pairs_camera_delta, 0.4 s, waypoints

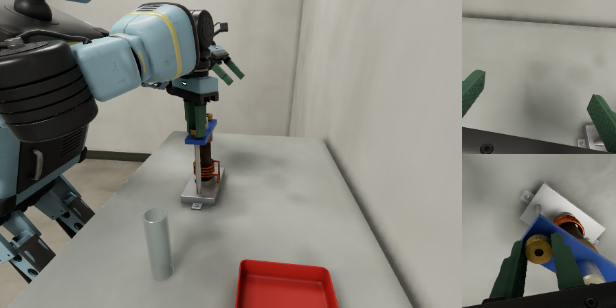R -81 -57 606, -1 91 42, -66 -32 68, 27. L 13 -249 857, 70 72 6, -33 40 -86, 110. Base. Camera 1251, 1 -91 -42

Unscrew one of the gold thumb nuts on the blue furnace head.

R: position x=+1 y=-3 z=-2 rotation rx=+0.4 ry=+0.7 rz=-0.3 grip=+11 | L: position x=+0 y=+0 z=+0 | base forward=+0 left=+0 turn_left=+0.0
